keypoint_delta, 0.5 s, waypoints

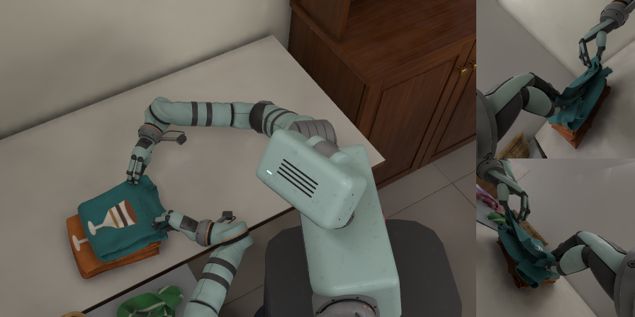R -260 1245 853, -26 72 -65, -26 -70 -67, 1, tips 12 30 105, 18 43 106, 3 44 107. L -183 1248 717, -69 70 19, 67 72 -18, 1, tips 13 -33 104, 18 -46 105, 3 -47 104. Base. Camera 1331, 1 80 60, 100 -1 0

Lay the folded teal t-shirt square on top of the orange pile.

R499506499497500500499506505t501517494i499490496m500492495 L499506499497497501503503500t501490496i499507498m500502499 B500500500
